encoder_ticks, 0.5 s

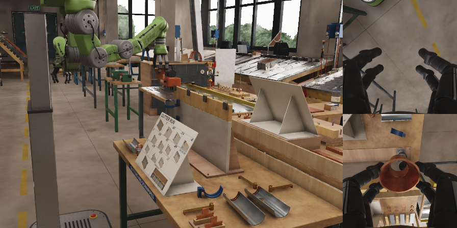R joints -25 20 70 32 107 164 42, 547 34 466, 4 5 -100, 0 100 5, 50, tips 19 -34 146, 18 33 146, -18 32 146, -18 -33 146. L joints 97 -18 73 63 104 165 -27, 32 588 346, -1 0 -100, -82 57 0, 66, tips 19 41 146, 18 -41 146, -18 -40 147, -18 41 147. Torso joints 825. Base. Camera -122 -1786 647, 37 90 -22, 93 -37 2
1758,2274,2843,2411,3268,3918,2521,50,19,-34,146,18,33,146,-18,32,146,-18,-33,146,3153,1844,2883,2763,3236,3926,1735,66,19,41,146,18,-41,146,-18,-40,147,-18,41,147,825,0,0,2048

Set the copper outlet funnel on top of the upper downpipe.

1759,2382,2603,2469,3458,3694,2710,56,18,-36,146,18,35,146,-18,34,146,-18,-35,146,3153,1839,2899,2752,3236,3926,1736,65,19,41,146,18,-41,146,-18,-40,147,-18,41,147,822,0,0,2048
